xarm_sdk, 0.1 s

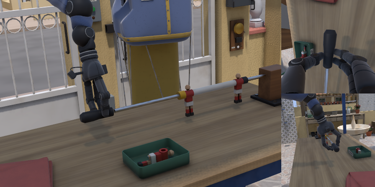R 1019 -340 922, 34 14 -93, -87 -32 -37, 24, tips 0 -23 176, 15 24 177, -15 23 178. Camera 2247 -328 1378, -95 9 -31, 12 99 -7
arm.set_servo_cartesian([1019.2, -339.9, 921.7, -158.3, 0.8, -69.4])
arm.set_gripper_position(136)
arm.move_thumb(0.0, -23.2, 175.6)
arm.move_index(15.2, 23.9, 177.5)
arm.move_middle(-15.2, 23.4, 177.8)

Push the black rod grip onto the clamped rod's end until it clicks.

arm.set_servo_cartesian([1017.7, -336.0, 921.9, -158.2, 1.2, -68.5])
arm.set_gripper_position(53)
arm.move_thumb(0.0, -6.9, 169.1)
arm.move_index(15.2, 10.4, 173.1)
arm.move_middle(-15.2, 8.8, 173.4)
